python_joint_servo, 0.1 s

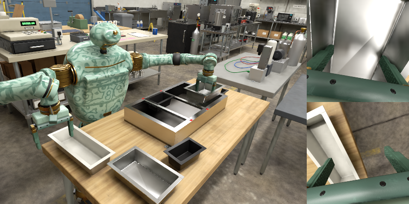R joints 111 77 -76 110 -134 134 163, 471 -414 929, 1 0 -100, 0 -100 0, 110. L joints 105 75 -75 87 -137 128 61, 519 505 897, 0 -1 -100, 100 9 0, 99. Torso joints 165. Base. Camera 1171 -608 1431, -63 63 -45, 69 73 6
right.servo_j([1.934, 1.352, -1.323, 1.913, -2.332, 2.342, 2.848])
right.gripper.move(0.110)
left.servo_j([1.831, 1.305, -1.307, 1.513, -2.385, 2.235, 1.064])
left.gripper.move(0.099)
torso.move(0.165)
base.move(0.000, 0.000, 0.000)

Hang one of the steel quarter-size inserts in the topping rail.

left.servo_j([1.819, 1.304, -1.307, 1.489, -2.389, 2.216, 1.068])
left.gripper.move(0.104)
